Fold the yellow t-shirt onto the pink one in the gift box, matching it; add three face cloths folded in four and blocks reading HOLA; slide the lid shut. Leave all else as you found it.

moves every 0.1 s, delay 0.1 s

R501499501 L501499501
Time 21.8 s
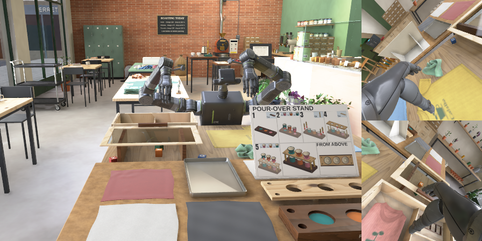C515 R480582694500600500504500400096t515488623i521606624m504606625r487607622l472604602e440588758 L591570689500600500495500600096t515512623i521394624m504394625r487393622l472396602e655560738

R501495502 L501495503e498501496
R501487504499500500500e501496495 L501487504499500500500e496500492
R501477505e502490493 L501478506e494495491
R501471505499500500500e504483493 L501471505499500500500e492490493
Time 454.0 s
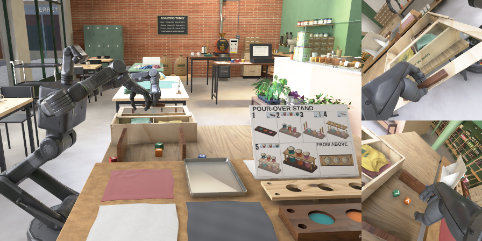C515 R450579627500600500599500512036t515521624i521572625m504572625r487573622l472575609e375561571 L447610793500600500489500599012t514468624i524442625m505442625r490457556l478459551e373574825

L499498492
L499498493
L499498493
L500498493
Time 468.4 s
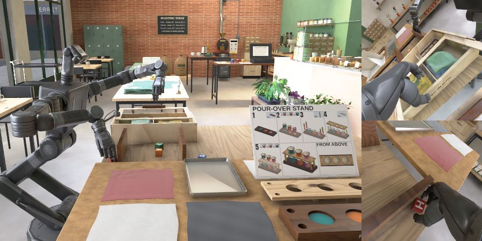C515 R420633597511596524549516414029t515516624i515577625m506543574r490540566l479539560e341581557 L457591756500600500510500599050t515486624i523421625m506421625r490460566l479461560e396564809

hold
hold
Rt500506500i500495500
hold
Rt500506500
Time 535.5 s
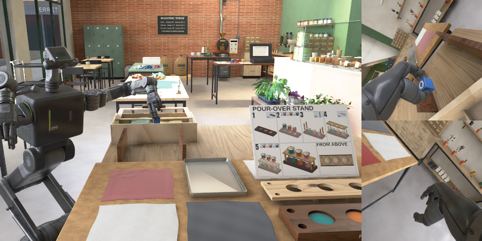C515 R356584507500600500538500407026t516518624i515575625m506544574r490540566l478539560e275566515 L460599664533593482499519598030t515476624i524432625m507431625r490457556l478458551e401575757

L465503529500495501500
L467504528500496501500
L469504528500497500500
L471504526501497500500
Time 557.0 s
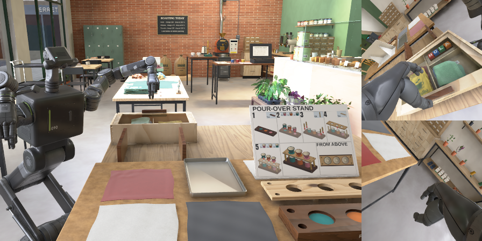C515 R356584508500600500538500407026t516518624i515575625m506544574r490540566l478539560e275566515 L447583741500600500480500598080t515501624i524406626m507406625r490460566l479461560e374557759

L481486478499492500500e477500500
L484492481499493500500e482506501
L489495486499495500500e488509502
L494497492500497501500e494505501
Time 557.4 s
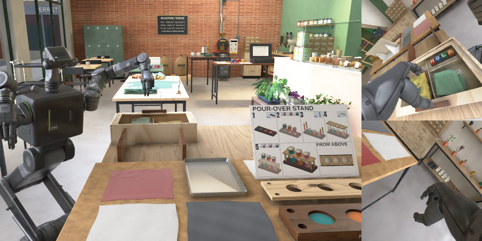C515 R356584508500600500538500407026t516518624i515575625m506544574r490540566l478539560e275566515 L440579733500600500470500595080t515501624i524406626m507406625r490460566l479461560e366558759

hold
hold
L501500500500500500500
hold
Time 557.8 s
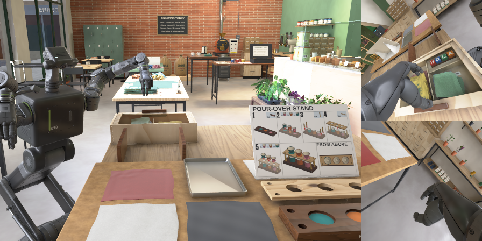C515 R356584508500600500538500407026t516518624i515575625m506544574r490540566l478539560e275566515 L440579733500600500469500595080t515501624i524406626m507406625r490460566l479461560e366559759

hold
hold
hold
hold
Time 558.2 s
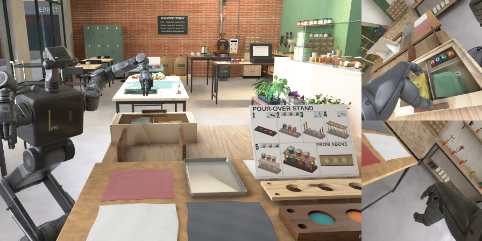C515 R356584508500600500538500407026t516518624i515575625m506544574r490540566l478539560e275566515 L440579733500600500469500595080t515501624i524406626m507406625r490460566l479461560e366559759

hold
hold
hold
hold
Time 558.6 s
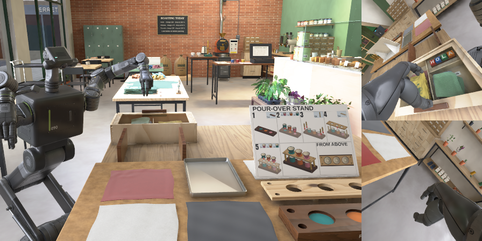C515 R356584508500600500538500407026t516518624i515575625m506544574r490540566l478539560e275566515 L440579733500600500469500595080t515501624i524406626m507406625r490460566l479461560e366559759

done
